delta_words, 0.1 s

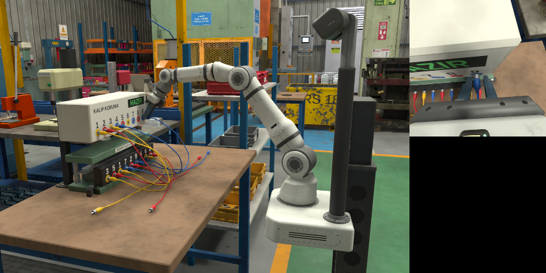R -282 280 1724, -52 84 17, 32 1 95, 26. Base. Camera 1381, 0 22 98, 100 1 0

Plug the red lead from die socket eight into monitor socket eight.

R near 1 tipaway 0 open 1 B500500500
